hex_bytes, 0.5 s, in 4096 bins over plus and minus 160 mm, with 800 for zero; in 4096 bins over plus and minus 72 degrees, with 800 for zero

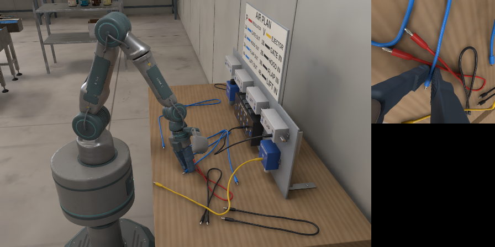R 11 852 1106, 25 94 -23, 69 -34 -64, 11. Base. Camera 1663, -1 50 87, 100 1 0

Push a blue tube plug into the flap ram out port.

8008087F38047FC7FFF02800800800
